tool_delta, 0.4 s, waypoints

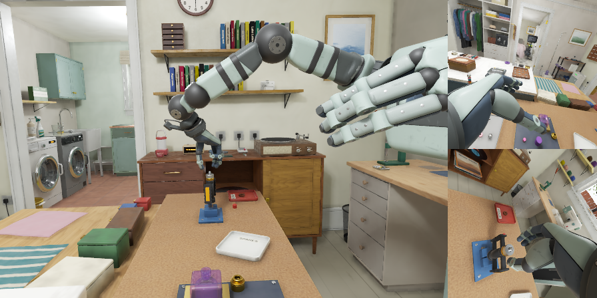R -51 170 830, -1 100 -1, 77 1 63, 36, tips 13 15 104, 20 63 106, 5 64 105, -8 34 55. L 132 8 255, -42 48 77, 89 4 46, 81, tips 13 10 103, 18 -89 104, 3 -89 105, -11 -90 102. Base. Camera 338, 0 14 99, 100 2 0

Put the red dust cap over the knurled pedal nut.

R500500498501500401500t501500500i500500500m500500500r500500500 L500500500500500500500 B500500500
